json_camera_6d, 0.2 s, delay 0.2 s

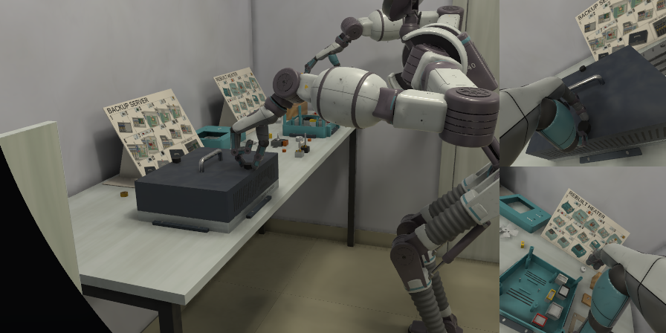R 349 -408 2380, 4 96 29, -92 -8 38, 119, tips 21 -28 143, 30 144 145, 6 145 145. L -2 -14 1452, -2 95 30, 99 6 -13, 6, tips 13 -40 153, 32 -78 155, 9 -55 88. Base. Camera 1325, -4 -96 -29
{"right": {"position": [0.349, -0.408, 2.380], "rotation": [-0.388, 0.283, -0.877, -0.921, -0.081, 0.381], "gripper": 0.119, "thumb": [0.021, -0.028, 0.143], "index": [0.030, 0.144, 0.145], "middle": [0.006, 0.145, 0.145]}, "left": {"position": [-0.002, -0.014, 1.452], "rotation": [0.142, -0.295, 0.945, 0.990, 0.058, -0.131], "gripper": 0.006, "thumb": [0.013, -0.040, 0.153], "index": [0.032, -0.078, 0.155], "middle": [0.009, -0.055, 0.088]}, "base": [0.000, 0.000, 0.000]}

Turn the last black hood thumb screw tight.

{"right": {"position": [0.348, -0.408, 2.380], "rotation": [-0.388, 0.283, -0.877, -0.921, -0.081, 0.381], "gripper": 0.119, "thumb": [0.022, -0.028, 0.143], "index": [0.030, 0.144, 0.145], "middle": [0.006, 0.144, 0.146]}, "left": {"position": [-0.003, -0.014, 1.451], "rotation": [0.143, -0.295, 0.945, 0.990, 0.058, -0.131], "gripper": 0.000, "thumb": [0.004, -0.047, 0.152], "index": [0.039, -0.073, 0.154], "middle": [0.009, -0.055, 0.087]}, "base": [0.000, 0.000, 0.000]}
